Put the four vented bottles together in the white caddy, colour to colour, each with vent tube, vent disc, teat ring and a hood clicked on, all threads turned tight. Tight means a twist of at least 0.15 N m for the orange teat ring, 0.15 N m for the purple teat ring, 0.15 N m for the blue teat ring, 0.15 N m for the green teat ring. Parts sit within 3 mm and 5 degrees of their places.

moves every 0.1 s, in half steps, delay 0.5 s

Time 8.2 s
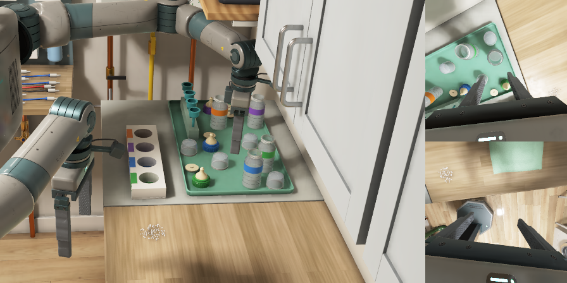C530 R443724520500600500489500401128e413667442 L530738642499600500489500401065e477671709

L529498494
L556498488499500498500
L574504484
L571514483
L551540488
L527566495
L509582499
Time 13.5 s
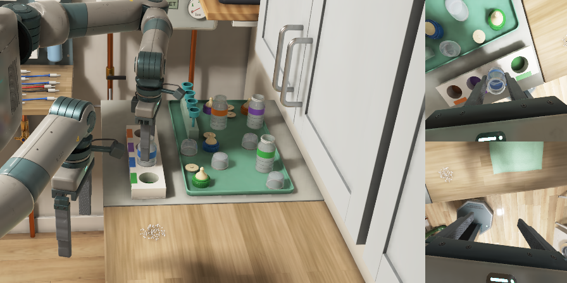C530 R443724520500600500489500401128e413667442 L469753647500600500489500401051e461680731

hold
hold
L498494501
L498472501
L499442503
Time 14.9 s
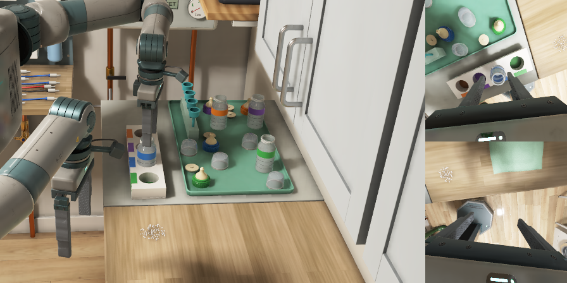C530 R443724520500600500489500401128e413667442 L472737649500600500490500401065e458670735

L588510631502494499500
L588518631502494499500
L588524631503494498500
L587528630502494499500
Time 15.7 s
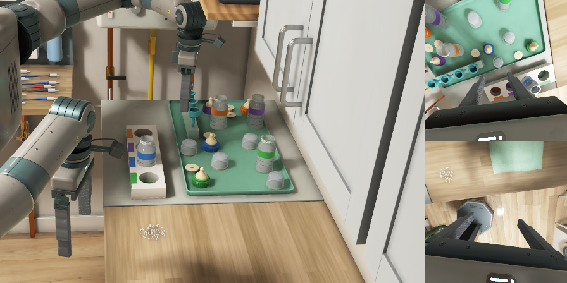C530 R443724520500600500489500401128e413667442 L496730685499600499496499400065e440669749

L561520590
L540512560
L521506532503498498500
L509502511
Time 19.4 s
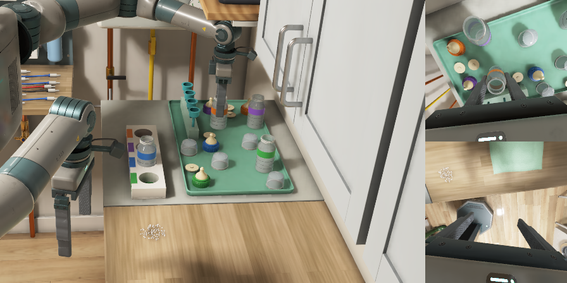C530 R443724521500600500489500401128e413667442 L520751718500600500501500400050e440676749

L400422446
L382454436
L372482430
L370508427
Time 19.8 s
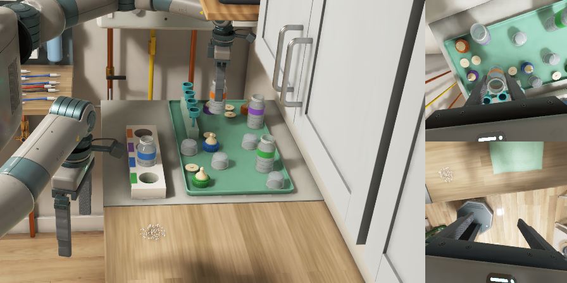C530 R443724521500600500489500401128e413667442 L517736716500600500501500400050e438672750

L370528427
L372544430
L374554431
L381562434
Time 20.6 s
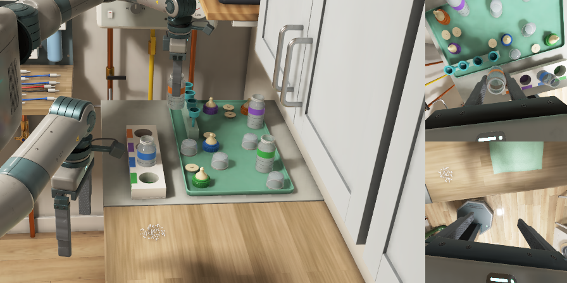C530 R443724521500600500489500401128e413667442 L481730696501600501501501400050e423669758

hold
hold
hold
hold
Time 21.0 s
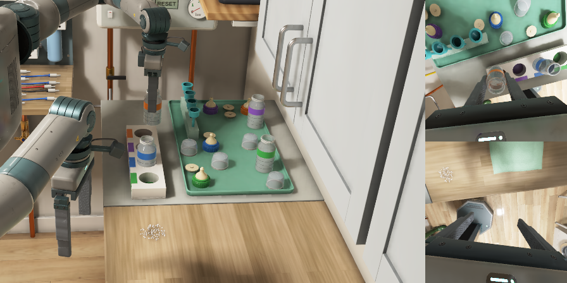C530 R443724521500600500489500401128e413667442 L466740688500600501501501400050e420672759

hold
L497522499
L499542498
L499556498
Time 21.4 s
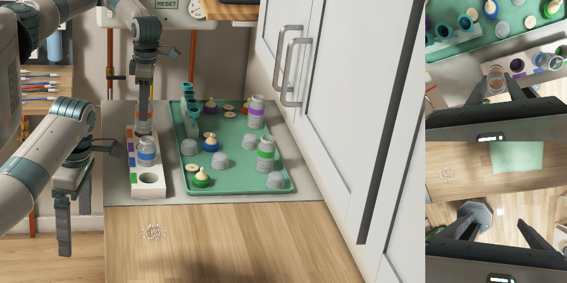C530 R443724521500600500489500401128e413667442 L463743686500600500501500400050e420673759

L500554500
L498538501
hold
hold
L497500499
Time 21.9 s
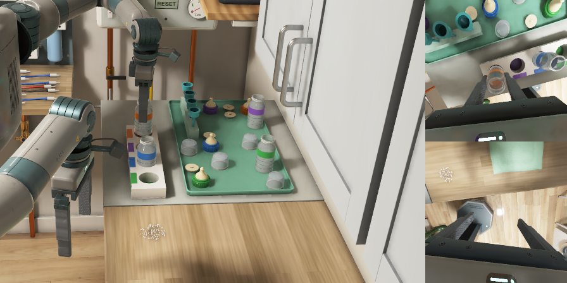C530 R443724521500600500489500401128e413667442 L463746686500600500501500400050e420673759

hold
hold
L499498498500500500515
hold
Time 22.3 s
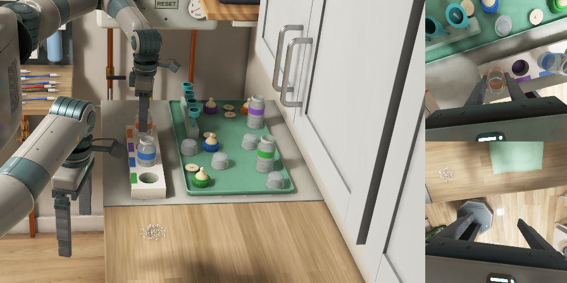C530 R443724521500600500489500401128e413667442 L463753686500600500501500400050e420675759

hold
hold
L497484499
L497458499
L505434501e501478502
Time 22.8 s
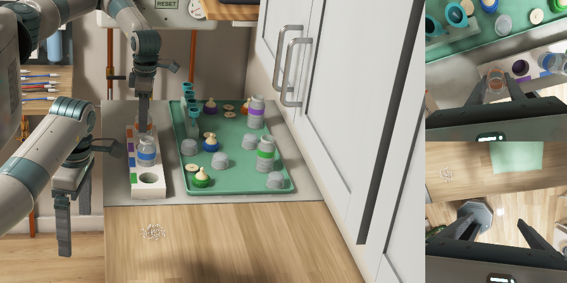C530 R443724521500600500489500401128e413667442 L463753686500600500501500400055e420676759

Re500500500 L519422505500498500500e506474499
L547428512500494500500
L585442521500490500500
L618456529500486500500
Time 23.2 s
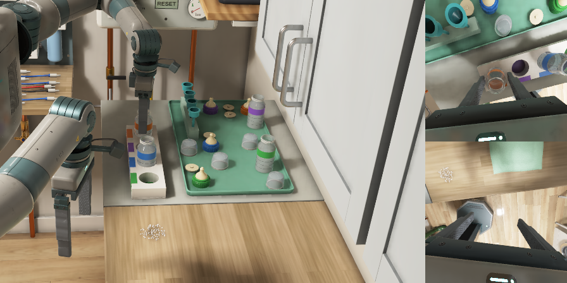C530 R443724521500600500489500401128e413667442 L463752686500600500501500400065e420676759

L639468538500484500500
L648476544500482500500
Re501500502 L648482549502482499500e567492467
L647486554501484497500
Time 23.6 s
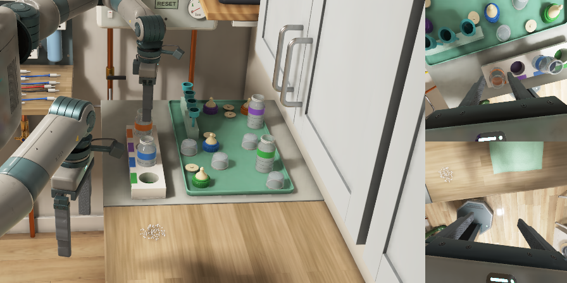C530 R443724521500600500489500401128e413667442 L467742687500600500503500400065e421672759

L648490560502484496500
L647492566501484497500
L646496569501482497500
L644500572501482497500
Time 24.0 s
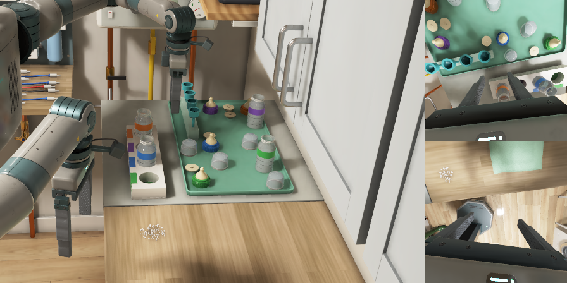C530 R443724521500600500489500401128e413667442 L491737693499600499512499401065e431671754

L641502576502482496500
L638504578503484498500
L632504580503484498500
L620506575503486498500
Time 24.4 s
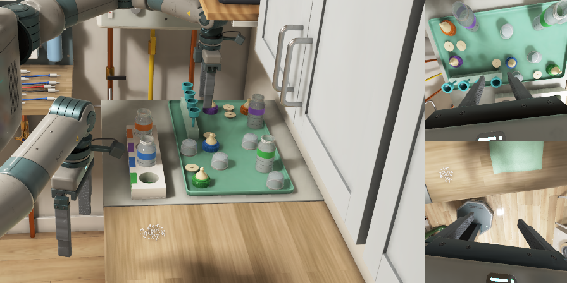C530 R443724521500600500489500401128e413667442 L513735703499600499521499402065e441671748

L602510569502488496500
L575510555
L545508536
hold
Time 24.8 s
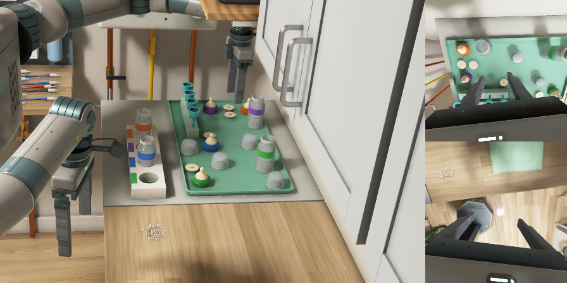C530 R443724521500600500489500401128e413667442 L532736713499600499528499404065e450671742

hold
hold
hold
hold
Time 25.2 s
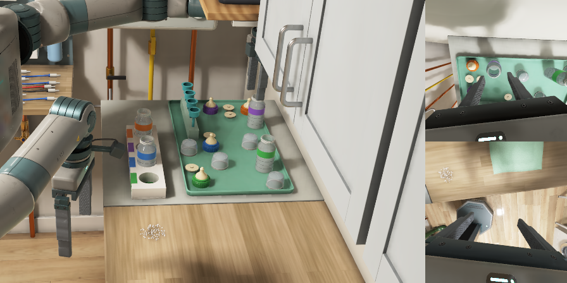C530 R443724521500600500489500401128e413667442 L548737723499600498534499406065e462671730

L499532498502498499500
L499564498
L497590499e510536489
L497590499500498500500
L497564499
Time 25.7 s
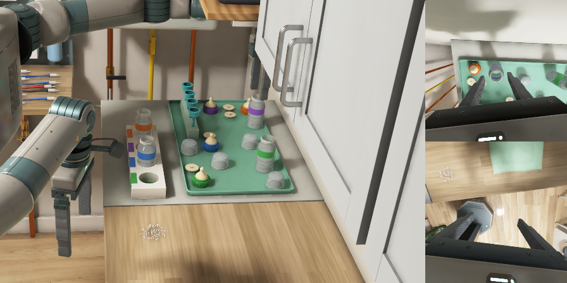C530 R443724521500600500489500401128e413667442 L549738724500600499534499406065e464672728

hold
hold
hold
hold
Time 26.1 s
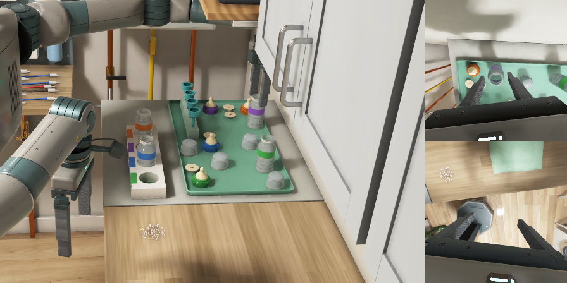C530 R443724521500600500489500401128e413666442 L550747724500600500535500406065e464676728

hold
L497498499500500500480
hold
hold
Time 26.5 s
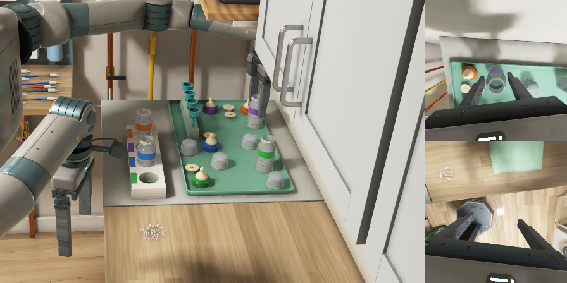C530 R443724521500600500489500401128e413666442 L550753724500600500535500406065e464678727

hold
L496494498
L495474496500500500492
L492452491
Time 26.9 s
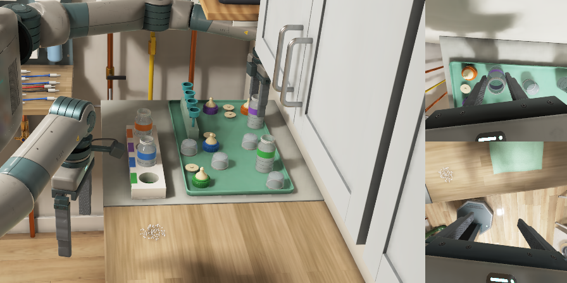C530 R443724521500600500489500401128e413666442 L550753724500600500535500406051e464678727

L477436469500498500500
L458432446500494500500
L437438419500492500500
L421448403500490500500
L408456394498488501500
L400464392498488501500
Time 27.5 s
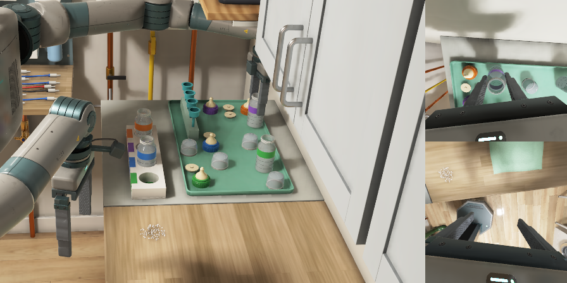C530 R443724521500600500489500401128e413666442 L549750723500600500535500406051e463676729

L393472392497488502500
L388478395498488504500
L382484401498488504500
L378488405499488503500
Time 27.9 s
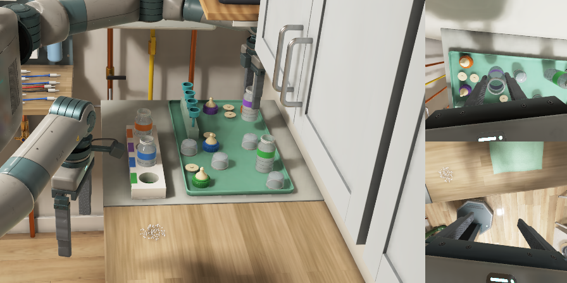C530 R443724521500600500489500401128e413666442 L541741712501600501539501408051e457672736

L375492412498488501500e476496522
L371496417498488501500e476496519
L367502421498486501500e478496518
L362506426498486504500
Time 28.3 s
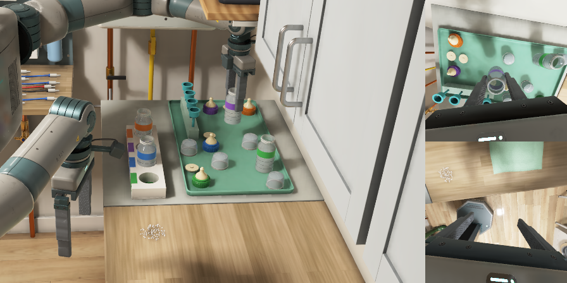C530 R443724521500600500489500401128e413666442 L527737698501600501544500410051e452671740

L362514433498486504500
L361518439498488504500
L363524447499488503500
L367528454499488503500
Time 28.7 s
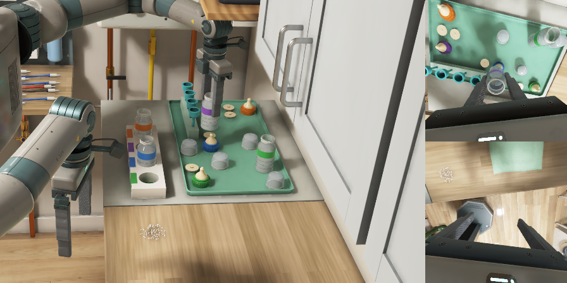C530 R443724520500600500489500401128e413666442 L509736684501600501550500413051e448671743

L382530463499490503500
L401528471498492501500e493512504
L430520481e497506499
hold
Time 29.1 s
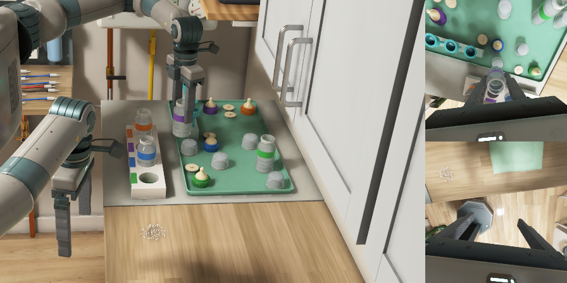C530 R443724520500600500489500401128e413666442 L489737674501600500556500417051e444671746

hold
hold
L497500499
hold
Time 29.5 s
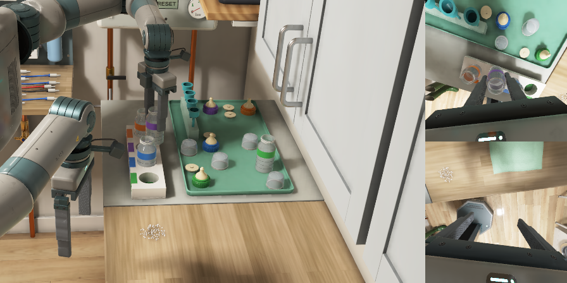C530 R443724520500600500489500401128e413666442 L471742667501600500560500420051e442673747

hold
L498504501
L499512503
L499528503
